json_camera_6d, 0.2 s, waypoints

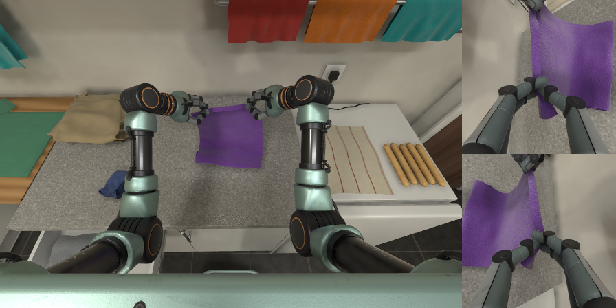R 67 -158 682, -53 -6 84, 0 -100 -8, 0, tips 0 -5 145, 12 -4 144, -12 7 147. L -90 -143 689, 53 -7 85, 0 100 8, 0, tips 0 5 145, 12 5 143, -12 -8 146. Base. Head 0 56. Camera 829, 0 -56 -83
{"right": {"position": [0.067, -0.158, 0.682], "rotation": [-0.846, 0.043, -0.532, -0.003, -0.997, -0.076], "gripper": 0.000, "thumb": [0.000, -0.005, 0.145], "index": [0.012, -0.004, 0.144], "middle": [-0.012, 0.007, 0.147]}, "left": {"position": [-0.090, -0.143, 0.689], "rotation": [0.849, 0.039, -0.527, 0.002, 0.997, 0.078], "gripper": 0.000, "thumb": [0.000, 0.005, 0.145], "index": [0.012, 0.005, 0.143], "middle": [-0.012, -0.008, 0.146]}, "base": [0.000, 0.000, 0.000], "head": [0.000, 0.980]}

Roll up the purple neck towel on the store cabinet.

{"right": {"position": [0.068, -0.159, 0.698], "rotation": [-0.849, 0.051, -0.526, -0.008, -0.996, -0.084], "gripper": 0.001, "thumb": [0.000, 0.023, 0.126], "index": [0.012, -0.019, 0.133], "middle": [-0.012, -0.018, 0.133]}, "left": {"position": [-0.089, -0.146, 0.704], "rotation": [0.849, 0.043, -0.526, 0.003, 0.996, 0.086], "gripper": 0.000, "thumb": [0.000, -0.009, 0.137], "index": [0.012, 0.008, 0.141], "middle": [-0.012, 0.005, 0.141]}, "base": [0.000, 0.000, 0.000], "head": [0.000, 0.979]}
